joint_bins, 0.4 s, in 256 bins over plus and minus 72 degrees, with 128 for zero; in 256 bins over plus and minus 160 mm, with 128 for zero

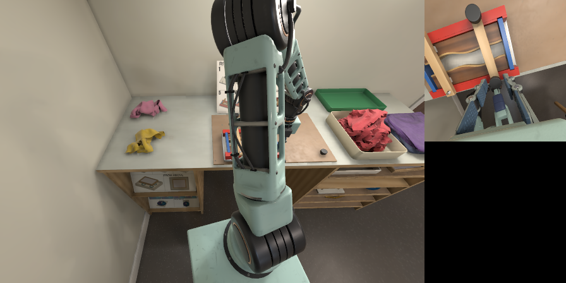R joints -7 33 -53 120 37 45 123, 352 -250 97, 0 0 -100, -23 -97 0, 44. Torso joints 378. Base. Camera -6 117 669, 62 -15 -77, -24 -97 0

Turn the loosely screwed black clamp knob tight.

145 119 150 128 110 121 52 82 128 128 128 128
